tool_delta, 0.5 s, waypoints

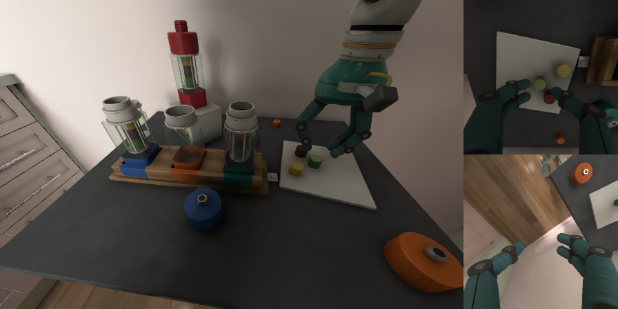R 455 13 76, -2 100 3, -76 -4 65, 51, tips 0 -35 145, 12 34 147, -12 34 146. L 176 181 243, 0 100 -1, -99 0 16, 32, tips 0 25 145, 12 -24 147, -12 -23 146. Base. Head 20 40. Camera 244, 0 64 77, 100 0 0

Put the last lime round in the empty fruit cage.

R500500500500500500501t500500500i500501500m500500500 L500499528500500500491t500495500i500506500m500504500 B500500500
